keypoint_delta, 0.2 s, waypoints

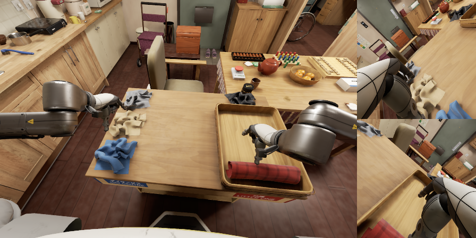R 274 499 271, 0 100 0, -4 0 100, 73, tips 9 -10 133, 16 112 134, 6 47 80, -10 44 72. L -259 465 388, 0 100 1, -32 1 -95, 74, tips 9 10 133, 16 -112 134, 7 -47 80, -11 -43 72. Base. Camera 638, 0 77 63, 100 0 0

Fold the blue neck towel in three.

R496500500500499505500499495t501506501i500497501m500500500r500500500 L498500499501499506499500494t501495501i500507501m500500500r500500500 B500500500
